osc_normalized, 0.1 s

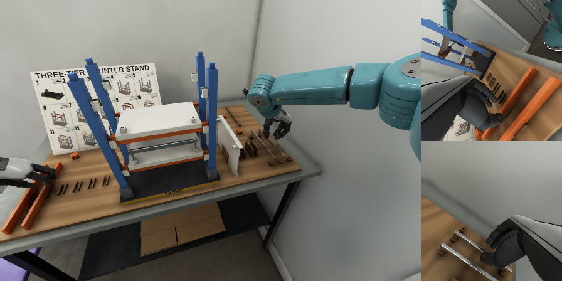R 626 -382 903, 15 2 -99, -4 -100 -3, 20, tips 15 29 125, 21 64 125, 4 64 126. L 628 361 879, 34 0 -94, 0 100 0, 25, tips 15 -27 124, 21 -67 125, 4 -67 125. Base. Head -16 38. Camera 192 -24 1279, 76 -22 -61, -27 -96 0

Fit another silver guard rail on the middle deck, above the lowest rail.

[-0.001, -0.001, -0.005, -0.010, 0.017, 0.008, 0.58, 0.000, 0.000, 0.000, 0.000, 0.000, 0.000, 0.000, 0.000, 0.000, 0.000, 0.000, 0.000, 0.000, 0.000, 0.000, 0.48, 0.000, 0.000, 0.000, 0.000, 0.000, 0.000, 0.000, 0.000, 0.000, 0.000, 0.000, 0.000, 0.000, 0.000]
